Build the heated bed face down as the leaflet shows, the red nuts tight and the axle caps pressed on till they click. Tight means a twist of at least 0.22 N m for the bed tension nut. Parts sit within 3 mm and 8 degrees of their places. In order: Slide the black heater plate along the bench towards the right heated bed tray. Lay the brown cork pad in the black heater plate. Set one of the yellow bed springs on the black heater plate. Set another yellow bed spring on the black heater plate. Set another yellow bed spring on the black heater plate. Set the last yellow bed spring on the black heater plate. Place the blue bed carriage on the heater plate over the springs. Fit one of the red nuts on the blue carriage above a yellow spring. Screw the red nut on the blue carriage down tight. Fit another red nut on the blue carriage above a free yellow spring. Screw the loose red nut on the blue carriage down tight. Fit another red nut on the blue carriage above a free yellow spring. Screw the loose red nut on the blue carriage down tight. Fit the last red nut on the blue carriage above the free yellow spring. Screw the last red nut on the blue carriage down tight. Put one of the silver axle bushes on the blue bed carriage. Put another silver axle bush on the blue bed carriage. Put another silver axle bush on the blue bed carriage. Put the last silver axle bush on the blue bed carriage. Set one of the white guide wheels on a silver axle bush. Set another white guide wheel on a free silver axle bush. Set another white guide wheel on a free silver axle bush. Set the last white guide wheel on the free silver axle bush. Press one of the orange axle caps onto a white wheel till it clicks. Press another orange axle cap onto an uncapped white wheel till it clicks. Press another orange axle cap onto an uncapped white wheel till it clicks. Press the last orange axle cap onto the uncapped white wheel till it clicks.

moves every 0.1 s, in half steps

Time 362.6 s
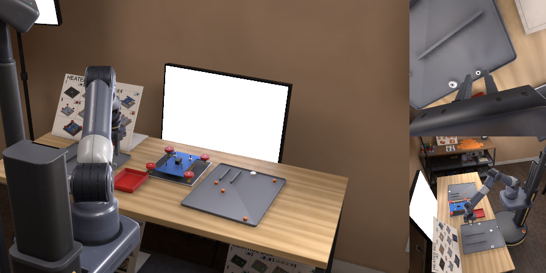C525 R415736700500600500562500579029e419629630

R502508496
hold
hold
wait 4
R500516498
R500534498
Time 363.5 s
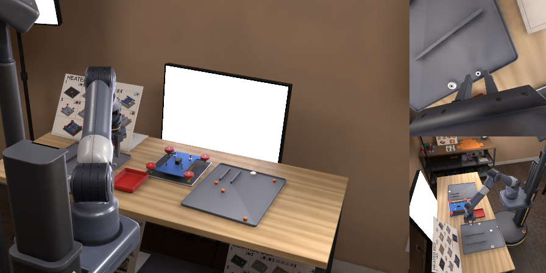C525 R415737700500600500562500579029e419630631

R500536498
R502524498
R502512498
R500504496
R500500496
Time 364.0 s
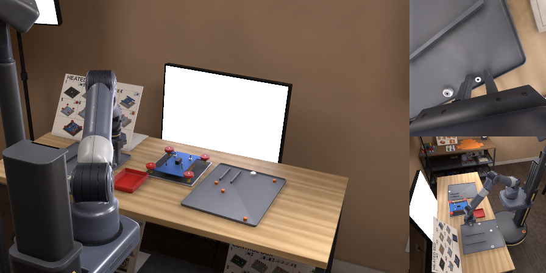C525 R415745700500600500562500579029e419634633

hold
R502498498500500500471
hold
hold
hold
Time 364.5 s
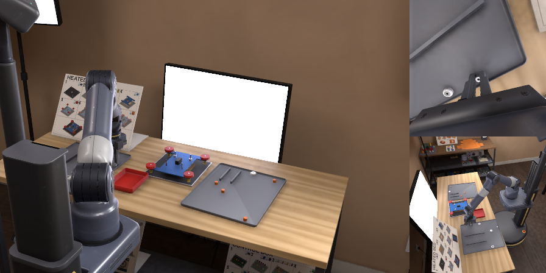C525 R415745700500600500562500579012e419634633

hold
hold
R500494498
R500476498
R502452498
R510426497502502500500
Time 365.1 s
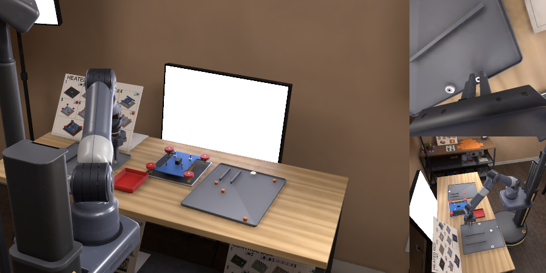C525 R415742700500600500562500579011e419631632

R522412493500506500500
R555426489500518500500
R585454485500528500500
R601480482500532500500
R605492482500532500500
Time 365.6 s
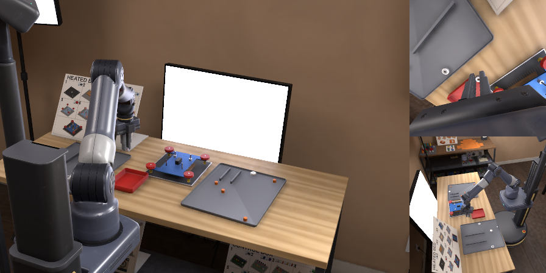C525 R432725697500600500575500566011e428622625

R609498482500532500500
R609498482500534498500
R605498482500534498500
R601498484500532500500
R589502485500528500500
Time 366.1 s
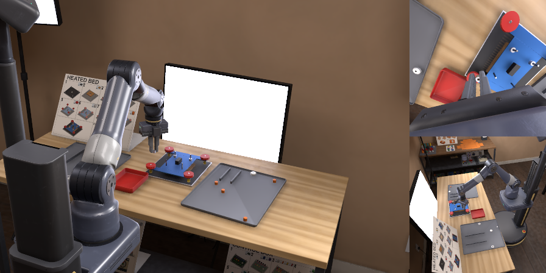C525 R461724692499600500592500539011e442622623

R571506486500522498500
R541514490500512498500
R516518497
hold
R500502498500500500500
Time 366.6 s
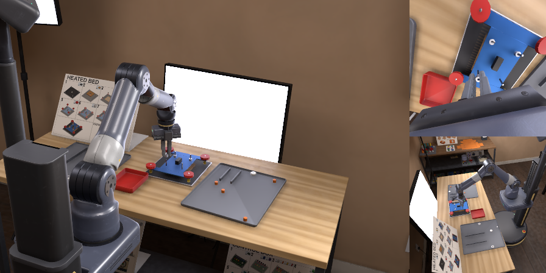C525 R471728691500600500596500529011e447624623

hold
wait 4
R500500498
R500504496
R498508496
R498510498
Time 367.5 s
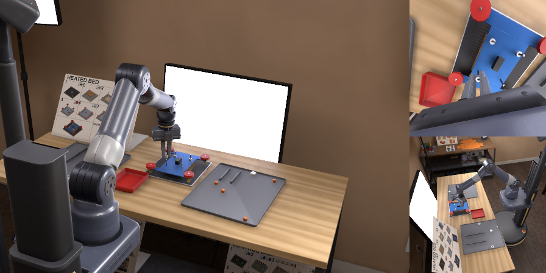C525 R471729691500600500596500529011e447625623

R500510498
R500510498
R500510498
R500510498
R500510498
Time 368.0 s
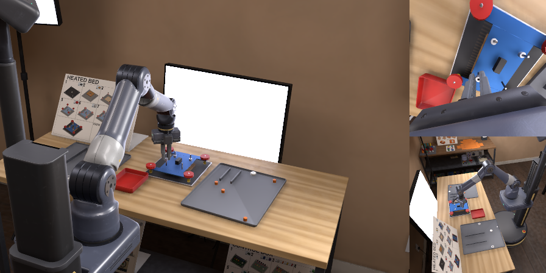C525 R471732691500600500596500529011e447626625

R500510498
R500510498
R500510498
R500510498
R500508498
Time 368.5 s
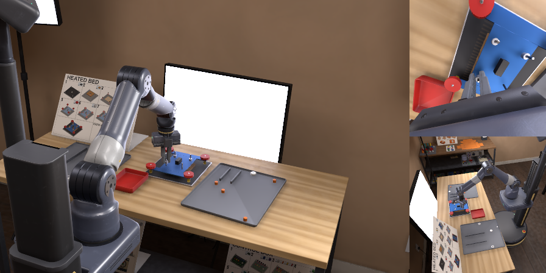C525 R471736691500600500596500529011e448628626

R500508498
R500510498
R500510498
hold
hold
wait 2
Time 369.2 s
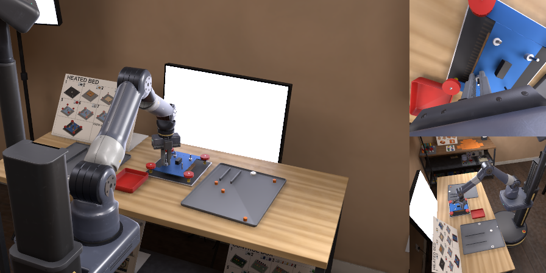C525 R471738691500600500596500529011e448629627

R500500498500500500514
R500500498500500500512
hold
hold
R500486498
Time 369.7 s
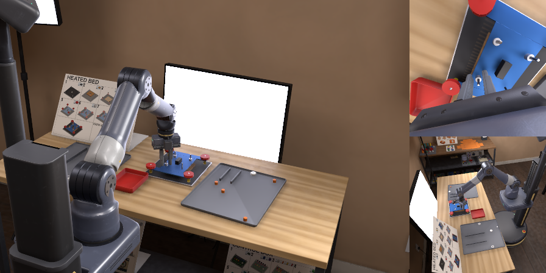C525 R471738691500600500596500529023e448629627

R498466498
R482446491500504500500
R457436479500510500500
R432448470500514500506
R412474461500518500500
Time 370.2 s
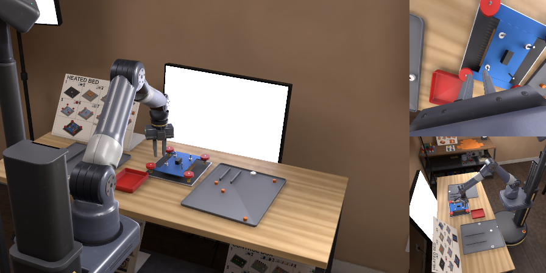C525 R462726687500600500597500523024e442619620

R404494456500520500500
R400498456500520500500
R400498456500520500500
R400498456500522502500
R402498456500522502500
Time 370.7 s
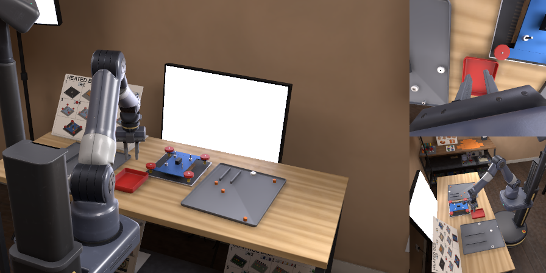C525 R437725677501600500600499506029e429611612

R402498456500520502500
R398498456500520500500
R402498458500520500500
R402498458500520502500
R400500456500520502500
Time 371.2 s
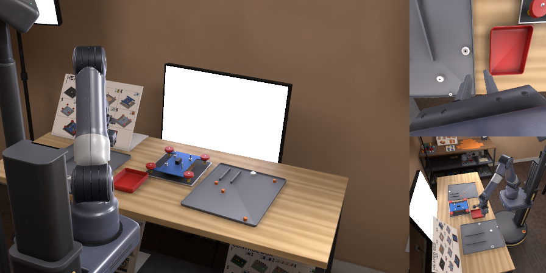C525 R407725665501600500599499484029e416606606

R402500456500520502500
R402498456500520502500
R404502458500520500500
R408510461500520500500
R426528468500516502500
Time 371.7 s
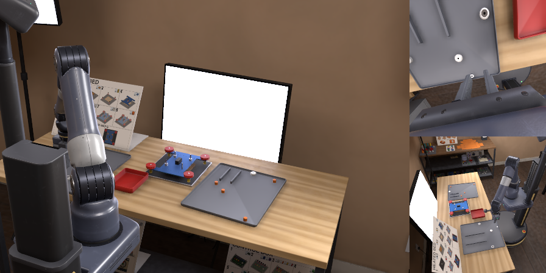C525 R380726654501600501594499466029e404606601

R455546479500510502500
R480550491
R494538496
R500520498
R502506498
